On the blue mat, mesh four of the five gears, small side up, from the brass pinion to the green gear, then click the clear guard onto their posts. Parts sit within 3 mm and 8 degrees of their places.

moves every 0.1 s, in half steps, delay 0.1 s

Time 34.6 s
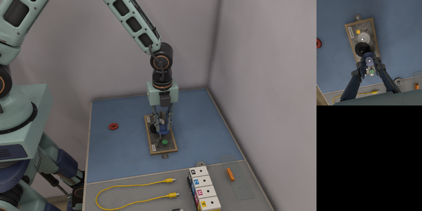C540 R502656407500600500598500520024e447517408

R500510500
R500510500
R500510500
R500508500
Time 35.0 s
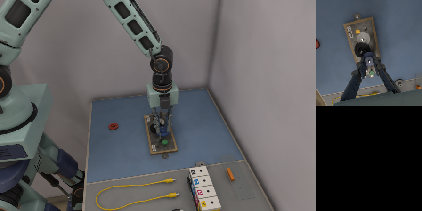C540 R502659407500600500598500520024e448519408

R500508500
R500506500
hold
hold
R500500500
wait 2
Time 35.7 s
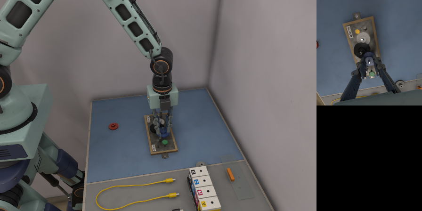C540 R502660407500600500598500520024e449519409

hold
R500500500500500500512
hold
hold
hold
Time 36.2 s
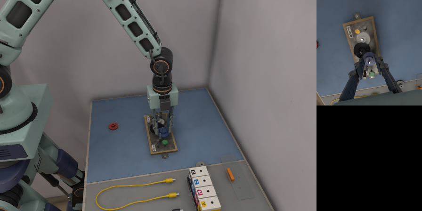C540 R502660407500600500598500520036e449519409

R500496500
R500488500
R500472500
R496450500
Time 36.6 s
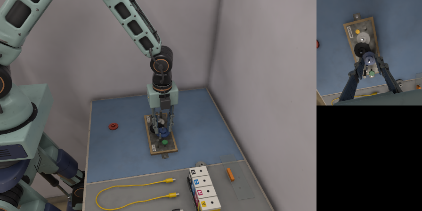C540 R502657407500600500598500520036e447518408

R485442504
R462450511
R439466519500502502500
R414484527
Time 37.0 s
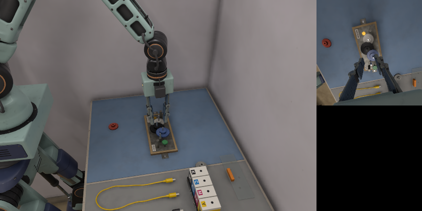C540 R494646409500600500598500520036e437509407

R401496532500502500500
R397500531500504500500
R400502530
R401506530500502502500
